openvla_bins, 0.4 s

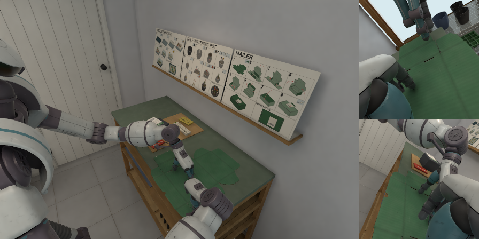R 51 359 899, -7 68 73, -34 -71 62, 38, tips 21 17 153, 22 96 155, 9 54 92. L 24 308 1078, 2 84 55, -69 -38 61, 86, tips 21 16 150, 21 -126 153, 9 -55 93. Base. Camera 866, -1 -84 -55

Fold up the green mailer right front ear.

124 151 137 132 128 130 86 128 129 128 128 128 128 128 128 128 128 128 128 128 128 128 151 128 128 128 128 128 128 128 128 128 128 128 128
